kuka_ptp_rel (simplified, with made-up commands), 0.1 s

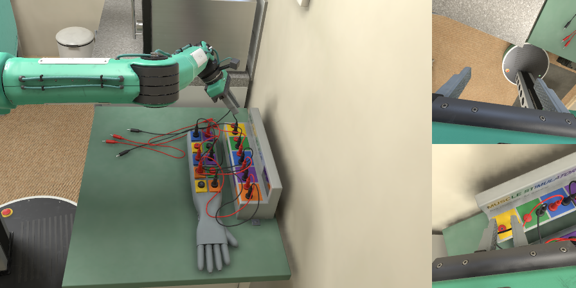R joints 94 15 -112 78 57 -73 100, 768 -102 164, 56 -29 -78, -43 -90 2, 23. L joints 117 77 -79 137 -57 110 -114, 320 328 412, 0 0 -100, 0 -100 0, 110. Torso joints 674. Camera 332 -1048 931, 28 69 -67, 95 -29 10

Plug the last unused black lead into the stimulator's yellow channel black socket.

R: PTP_REL {A1 0.05, A2 0.15, A3 0.02, A4 0.22, A5 -0.04, A6 -0.08, A7 0.03}
L: PTP_REL {A1 -0.02, A2 0.11, A3 0.00, A4 -0.01, A5 -0.03, A6 0.02, A7 -0.11}
